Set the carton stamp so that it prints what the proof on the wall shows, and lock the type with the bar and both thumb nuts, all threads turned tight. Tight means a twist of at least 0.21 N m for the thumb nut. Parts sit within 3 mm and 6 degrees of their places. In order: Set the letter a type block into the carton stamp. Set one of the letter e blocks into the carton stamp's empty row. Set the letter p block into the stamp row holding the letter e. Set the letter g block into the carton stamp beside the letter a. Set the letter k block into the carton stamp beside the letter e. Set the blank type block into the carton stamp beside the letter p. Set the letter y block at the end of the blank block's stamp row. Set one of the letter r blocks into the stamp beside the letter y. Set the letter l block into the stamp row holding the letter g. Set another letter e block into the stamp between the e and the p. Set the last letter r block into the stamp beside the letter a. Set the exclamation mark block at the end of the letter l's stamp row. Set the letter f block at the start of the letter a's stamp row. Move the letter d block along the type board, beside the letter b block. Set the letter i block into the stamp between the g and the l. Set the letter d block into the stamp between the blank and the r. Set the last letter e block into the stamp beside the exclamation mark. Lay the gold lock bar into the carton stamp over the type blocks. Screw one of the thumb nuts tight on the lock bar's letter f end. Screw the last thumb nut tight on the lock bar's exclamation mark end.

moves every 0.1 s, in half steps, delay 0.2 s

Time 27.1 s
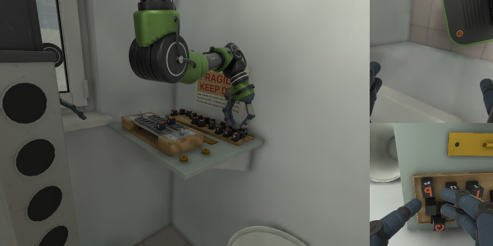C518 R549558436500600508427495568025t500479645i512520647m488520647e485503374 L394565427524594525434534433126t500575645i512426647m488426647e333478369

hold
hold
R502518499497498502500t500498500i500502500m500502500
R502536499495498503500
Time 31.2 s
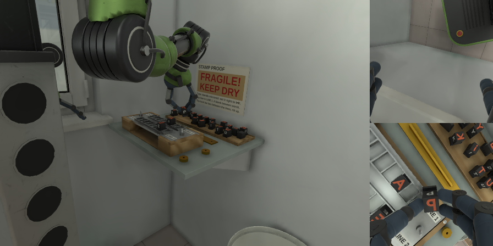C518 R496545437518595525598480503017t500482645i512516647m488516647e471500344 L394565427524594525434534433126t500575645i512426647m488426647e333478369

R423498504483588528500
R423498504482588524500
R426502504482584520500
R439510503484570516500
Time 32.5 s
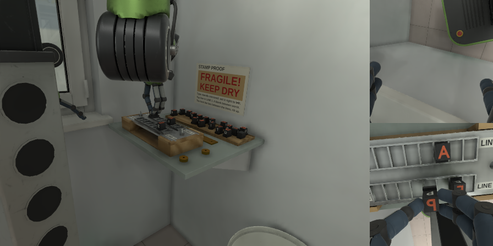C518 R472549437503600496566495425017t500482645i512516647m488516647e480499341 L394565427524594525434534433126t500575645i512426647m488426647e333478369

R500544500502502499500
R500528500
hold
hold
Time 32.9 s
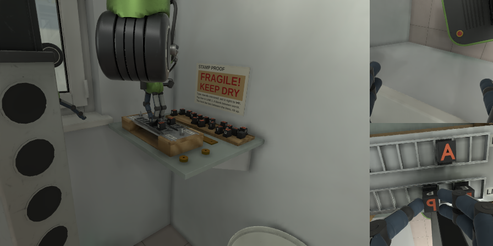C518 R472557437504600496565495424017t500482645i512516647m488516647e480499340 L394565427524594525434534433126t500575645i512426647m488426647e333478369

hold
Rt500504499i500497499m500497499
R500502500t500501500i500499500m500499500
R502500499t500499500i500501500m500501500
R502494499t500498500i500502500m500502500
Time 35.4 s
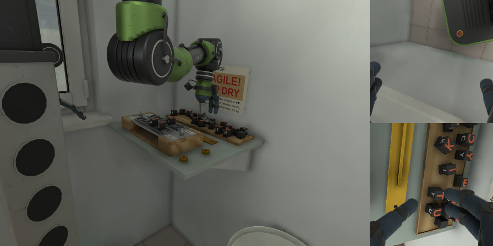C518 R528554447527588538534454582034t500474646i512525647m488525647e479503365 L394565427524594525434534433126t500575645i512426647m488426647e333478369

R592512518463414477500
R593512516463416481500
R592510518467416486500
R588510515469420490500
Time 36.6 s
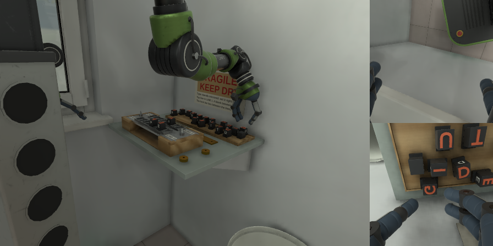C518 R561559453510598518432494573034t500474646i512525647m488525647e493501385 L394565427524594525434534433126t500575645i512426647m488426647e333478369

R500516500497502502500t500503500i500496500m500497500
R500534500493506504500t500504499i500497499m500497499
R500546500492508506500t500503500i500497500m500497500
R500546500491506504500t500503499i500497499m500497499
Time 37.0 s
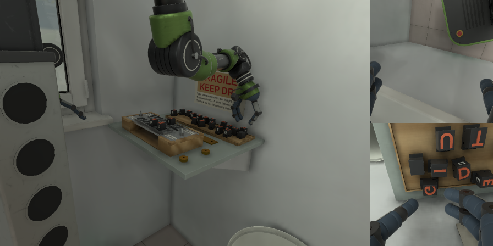C518 R561560453509598517432494573031t500475646i512524647m488524647e494501387 L394565427524594525434534433126t500575645i512426647m488426647e333478369

R500530500t500499500i500500501m500501500
R500514500497502502500t500500501i500499500m500499500
hold
R499500498
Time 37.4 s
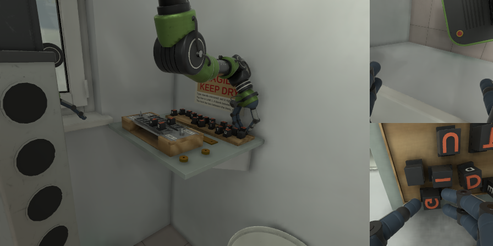C518 R561567453508599512434496575027t500477645i512522647m488522646e496500390 L394565428524594525434534433126t500575645i512426647m488426647e333478369

hold
Rt500506499i500496500m500496500
R499500498t500507499i500495500
R499502498i500495500m500495500
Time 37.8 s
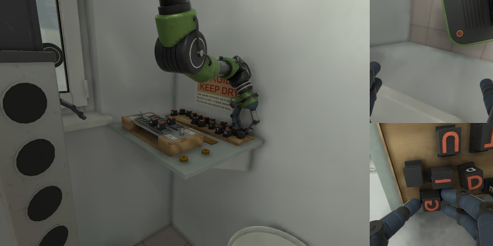C518 R561568453507599511435496576025t500478646i512521647m488521646e496499390 L394565427524594525434534433126t500575645i512426647m488426647e333478369

Rt500501500i500499500m500499500
Rt500503499i500497499m500498499
R499498498t500505498i500496498m500497499
R498494497503498498500
R492474491513494491500i500496499
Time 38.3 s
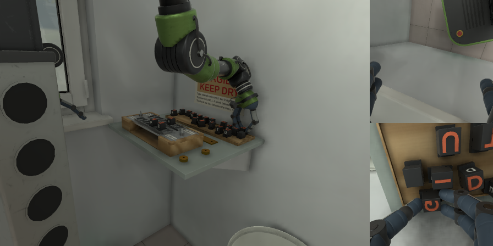C518 R561568453507599511435496576020t500481646i512518647m488518646e496499390 L394565427524594525434534433126t500575645i512426647m488426647e333478369

R484450484523490484500m500496499
R476416482529492483500
R470392484529500485500
R456388496529522490500
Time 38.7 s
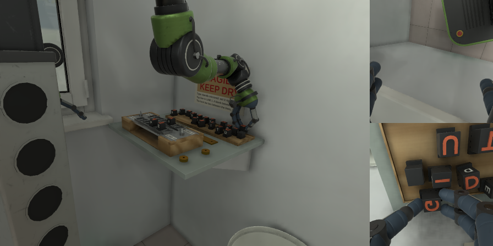C518 R559563452512597520431493573019t500482645i512519647m488518647e490502381 L394565428523594525434534433126t500575645i512426647m488426647e333478369

R441404506530548499500
R428438515533568506500
R421468522538578513500
R416492523538580517500
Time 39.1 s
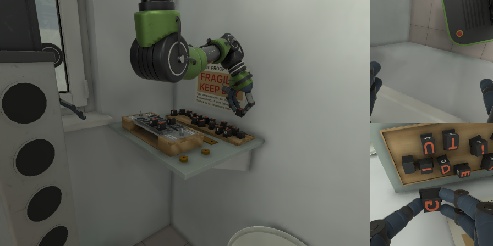C518 R551544451522591535443483581019t500482645i512518647m488518647e484503374 L394565427524594525434534433126t500575645i512426647m488426647e333478369

R418500522542582522500
R424504520542584530500
R432504517544586536500
R440504519541590542500
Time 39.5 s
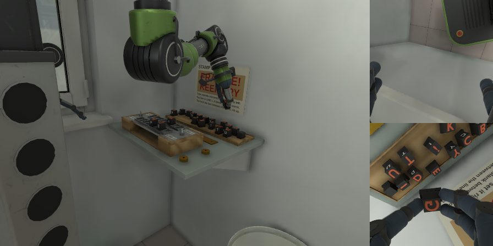C518 R537542456532584543489458590019t500482645i512518647m488518647e482503370 L394565427524594525434534433126t500575645i512426647m488426647e333478369

R443502519537592547500
R447502522528592551500
R446502524520590554500
R448502533508586555500
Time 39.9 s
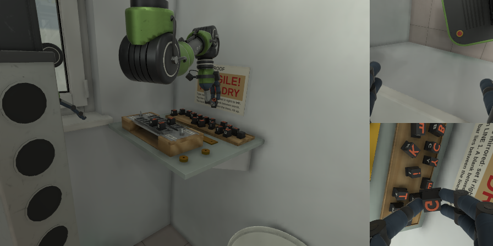C518 R527542459536582545545443568019t500482645i512518647m488518647e481503369 L394565427524594525434534433126t500575645i512426647m488426647e333478369

R445502540501584555500
R448500548494582552500
R452500550492582549500
R454502553490582546500
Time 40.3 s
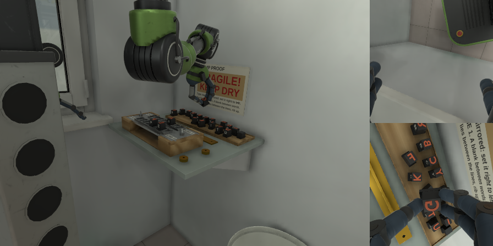C518 R517543465529590532587461529019t500482645i512518647m488518647e484503376 L394565427524594525434534433126t500575645i512426647m488426647e333478369

R455504555489584541500
R457508554487586538500
R458518552484586533500
R463544549483578528500
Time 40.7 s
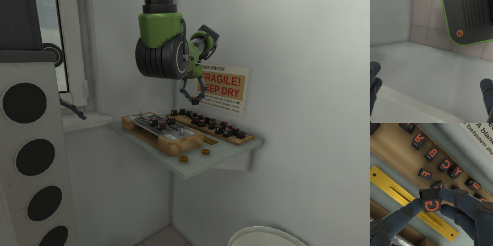C518 R509544474516598514598487483019t500482645i512518647m488518647e487502385 L394565427524594525434534433126t500575645i512426647m488426647e333478369

R471568546480568523500
R496576544478546517500
R518566541477522513500
R525542529486506507500
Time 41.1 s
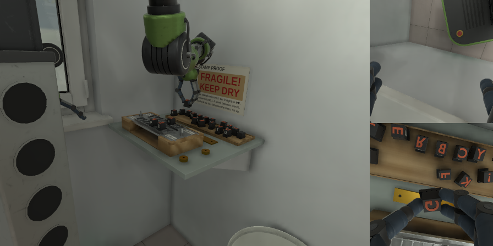C518 R502552483502600498581497442019t500482645i512518647m488518647e489500393 L394565427524594525434534433126t500575645i512426647m488426647e333478369

hold
hold
hold
hold
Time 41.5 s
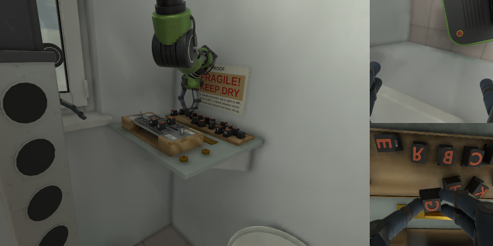C518 R505559488497599489578496437019t500482645i512518647m488518647e492497401 L394565428524594525434534433126t500575645i512426647m488426647e333478369

R499498498500500500500
R500502500
R500520500498500501500
R499538498496500501500
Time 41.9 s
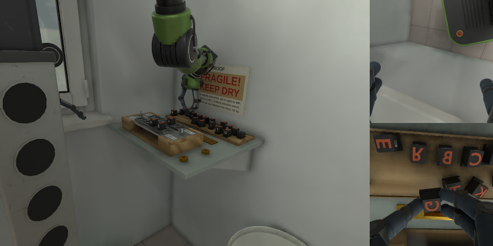C518 R505559487497599490578496438019t500482645i512518647m488518647e492497401 L394565427524594525434534433126t500575645i512426647m488426647e333478369

R498546497496500501500
R498544497496500501500
R501528497
hold
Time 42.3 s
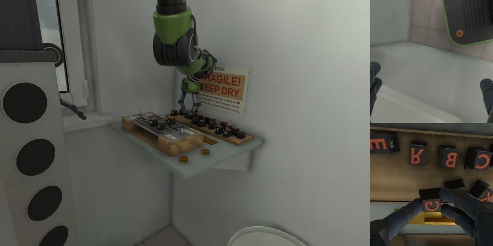C518 R505565487497599487578494438019t500482645i512518647m488518647e493496403 L394565428524594525434534433126t500575645i512426647m488426647e333478369

R501502497
hold
hold
hold
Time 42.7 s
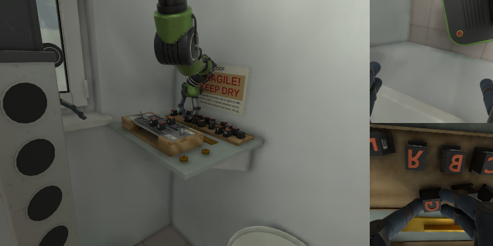C518 R505568487497599486578494438019t500482645i512518647m488518647e493496404 L394565428524594525434534433126t500575645i512426647m488426647e333478369

hold
hold
R498498497
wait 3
R501500497t500503500m500497499
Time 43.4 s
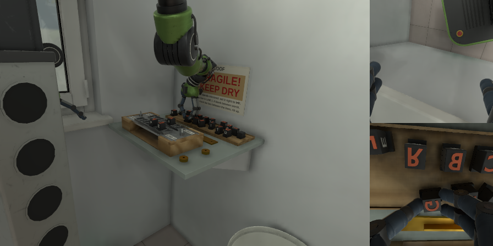C518 R505568487497599486578494438019t500482645i512518647m488518647e493496403 L394565428524594525434534433126t500575645i512426647m488426647e333478369

Rt500501500i500499500m500499500
Rt500499500i500501500m500501500
R501494497t500498500i500503500m500502500
R501476497t500497500i500504500m500504500
R499454498500496500500t500496500i500505500m500505500
R498440497502476499500t500489500i500511500m500511500
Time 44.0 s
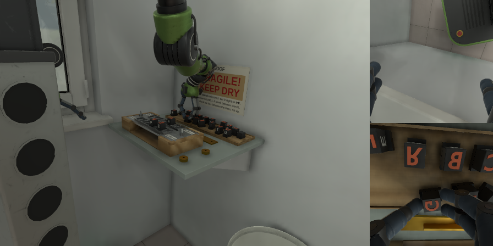C518 R505567487496599486578494438023t500480646i512521647m488520647e493496403 L394565428524594525434534433126t500575645i512426647m488426647e333478369

R493440493502452499500t500490500i500509500m500509500
R488458489504426499500t500492500
R484478487506410498500
R483496482511404495500
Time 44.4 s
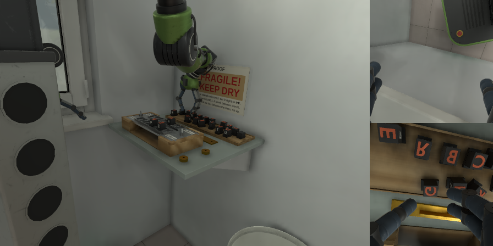C518 R504557486501599487590494458043t500470646i512530647m488530647e493496404 L394565427524594525434534433126t500575645i512426647m488426647e333478369

R483500482519406492500
R487502485525408488500
R492500488527408486500
R498502494526408482500
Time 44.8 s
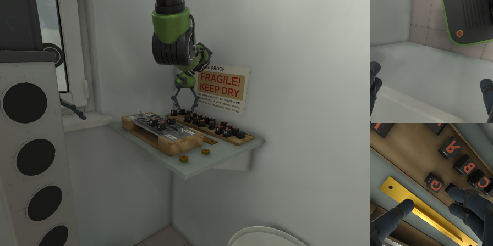C518 R502557484509600500599491513045t500468646i512531647m488531647e490496403 L394565428524594525434534433126t500575645i512426647m488426647e333478369

R503502498524408479500
R508502502524408474500
R511502505520408472500
R513502508514406471500
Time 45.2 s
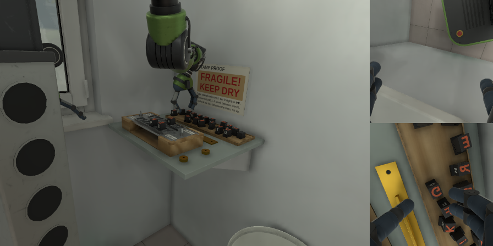C518 R502557484515596523575474560045t500468646i512531647m488531647e488498398 L394565427524594525434534433126t500575645i512426647m488426647e333478369

R513502508506404474500
R512500507499404474500
R509500506491404477500
R507500503485406478500
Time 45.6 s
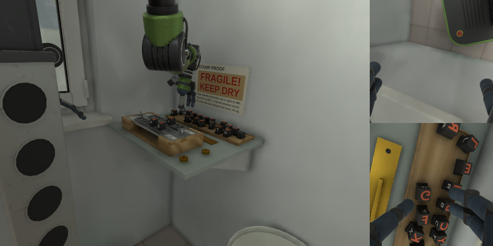C518 R504558486512592537526461588045t500468646i512531647m488531647e486499396 L394565427524594525434534433126t500575645i512426647m488426647e333478369

R504500502479406480500
R503500501475410481500
R501500502472414483500
R501500502471420489500
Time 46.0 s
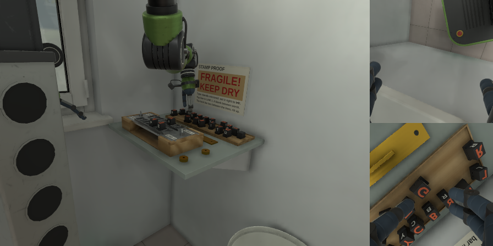C518 R505558486504595532469471591045t500468646i512531647m488531647e485498399 L394565428524594525434534433126t500575645i512426647m488426647e333478369

R500502500470424491500
R500500500471436496500
R500500500474452498500
R500498500483472500500
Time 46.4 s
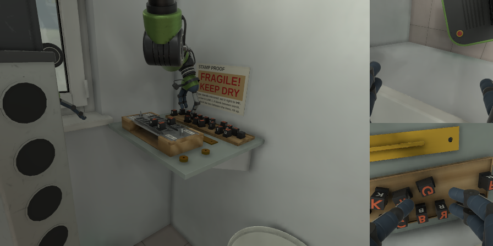C518 R505559487499599515430489570045t500468646i512531647m488531647e485496405 L394565428524594525434534433126t500575645i512426647m488426647e333478369

hold
hold
hold
R501516497498502501500t500505500i500495500m500496500
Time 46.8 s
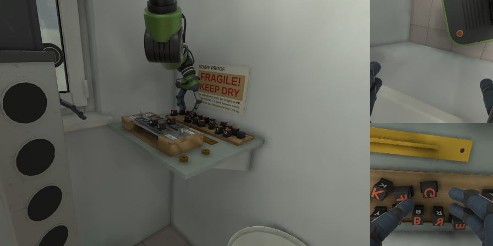C518 R505559487498600507422494562045t500468646i512531647m488531647e484494408 L394565428524594525434534433126t500575645i512426647m488426647e333478369

R499536496496502501500i500494500m500495500
R499550496494504502500t500506500m500495500
R498548497494504502500t500506500i500494500m500495500
R499532498t500506500i500494500m500495500
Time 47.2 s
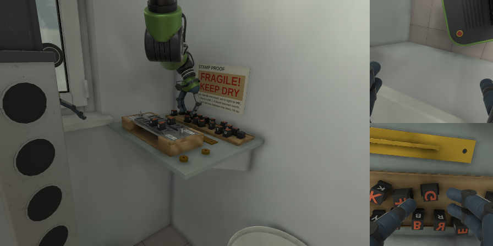C518 R505564486497600504422495563036t500473646i512526647m488527647e485493410 L394565428524594525434534433126t500575645i512426647m488426647e333478369

Rt500506500i500494500m500495500
Rt500506500i500494500m500495500
Rt500506500i500494500m500495500
Rt500506500i500494500m500495500
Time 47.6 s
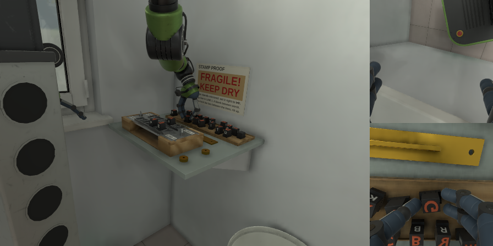C518 R505568486497600503423496564023t500480646i512520647m488521647e485492412 L394565428524594525434534433126t500575645i512426647m488426647e333478369

Rt500501500i500499500m500495500
R501498497t500503498i500496498m500498499
R501492497t500506497i500495497m500497498
R501472497i500495498
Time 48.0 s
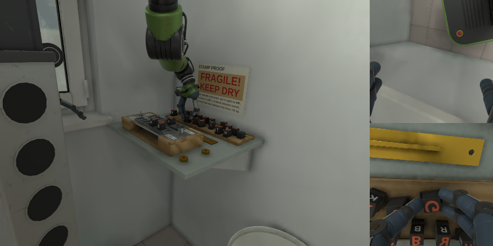C518 R505568486497600503423496564020t500481646i512518648m488519647e485492412 L394565428524594525434534433126t500575645i512426647m488426647e333478369

R501446497500498500500m500497499
R496414491503490498500i500495499
R490396478506476498500
R475406452503452501500
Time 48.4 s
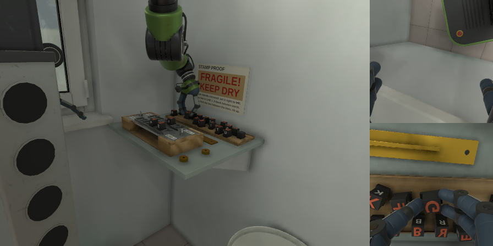C518 R505560486497600503422496562019t500482645i512518647m488519646e485494410 L394565428524594525434534433126t500575645i512426647m488426647e333478369

R462434427496430501500
R453464409496412501500
R450484401497402499500
R449492399498398501500
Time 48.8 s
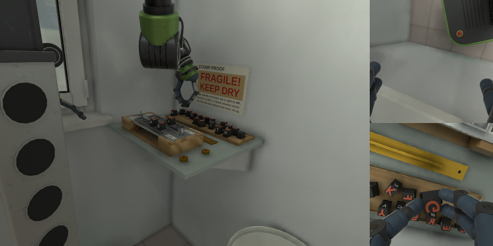C518 R499547476496600502405495531019t500482645i512518647m488519647e482500394 L394565428524594525434534433126t500575645i512426647m488426647e333478369

R450496401500398500500
R448498402500398500500
R450500406500402500500
R460510423498420501500
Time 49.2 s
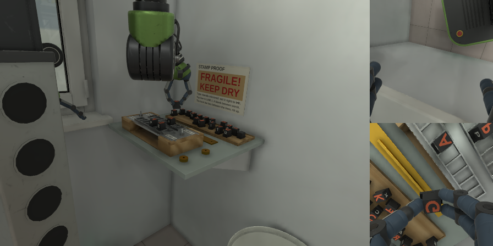C518 R490546459495600499405495470019t500482645i512518647m488519647e481503369 L394565427524594525434534433126t500575645i512426647m488426647e333478369

R472518444498444501500
R484518470499468503500
hold
hold
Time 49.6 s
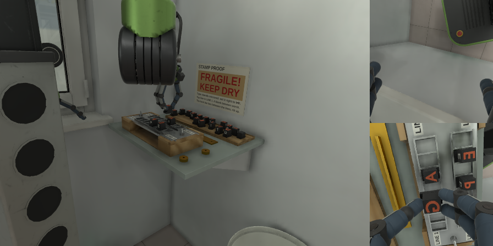C518 R484548447496600496424495435019t500482645i512518647m488519647e482502353 L394565427524594525434534433126t500575645i512426647m488426647e333478369

hold
hold
hold
hold
R503500501
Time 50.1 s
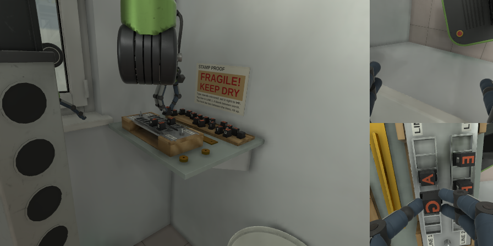C518 R484549447495600496425494434019t500482645i512518647m488519647e482502352 L394565427524594525434534433126t500575645i512426647m488426647e333478369

hold
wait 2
R503522501498502501500
R503544501498504501500
R503552501
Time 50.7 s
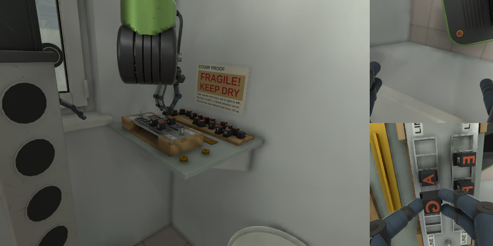C518 R484549447495600496425494434019t500482645i512518647m488519647e482502353 L394565427524594525434534433126t500575645i512426647m488426647e333478369

R502544499498502501500
R502528499
hold
hold
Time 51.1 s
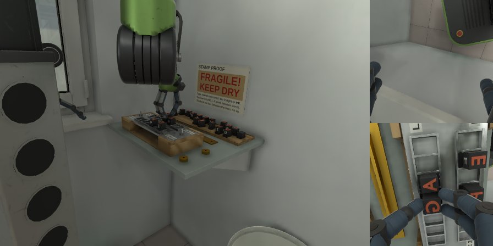C518 R485557447495600495424493436019t500482645i512518647m488519647e482502353 L394565427524594525434534433126t500575645i512426647m488426647e333478369

hold
Rt500504499i500495499
Rt500501500i500498500m500499500
Rt500499500i500501500m500501500
R502494499t500498500i500502500m500502500
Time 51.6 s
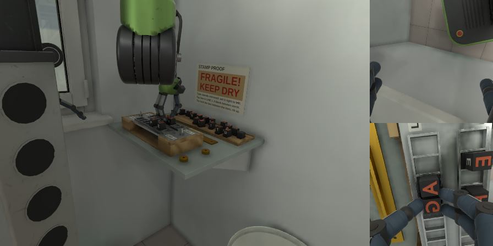C518 R485558447494600495424493436019t500482645i512518647m488519647e482502353 L394565427524594525434534433126t500575645i512426647m488426647e333478369

R502478499t500497500i500504500m500504500
R504458502500502500500t500496500i500505500m500505500
R521448513500506500500t500488500i500511499m500511500
R542452530502512499500m500508500
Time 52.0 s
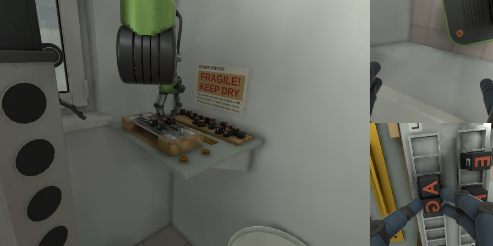C518 R485556447495600495424493436024t500480645i512521647m488522647e482502353 L394565427524594525434534433126t500575645i512426647m488426647e333478369

R569480548502520499500
R586508560501526497500
R597528567501528497500
R600532570502530496500
